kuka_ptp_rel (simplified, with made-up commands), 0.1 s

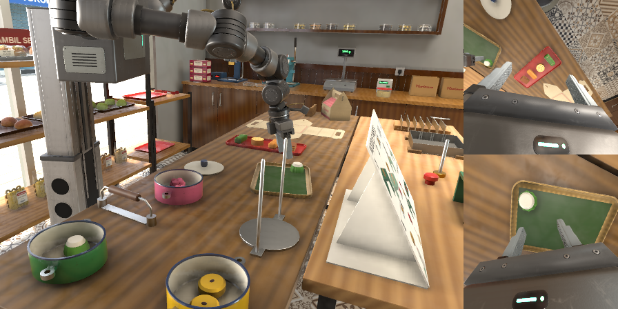R joints 86 -2 -115 58 -57 -1 -41, 645 -32 87, 23 6 -97, 26 -97 0, 64. L joints 140 35 -128 126 -62 29 -170, 430 260 375, 0 0 -100, -26 97 0, 110. Torso joints 860. Camera 505 -1145 436, -4 95 -31, 100 5 3

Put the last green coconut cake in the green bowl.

R: PTP_REL {A1 -0.94, A2 -2.88, A3 -1.89, A4 -6.55, A5 1.65, A6 3.35, A7 -4.09}
L: PTP_REL {A1 0.01, A2 -0.03, A3 0.03, A4 0.03, A5 0.01, A6 0.01, A7 0.06}
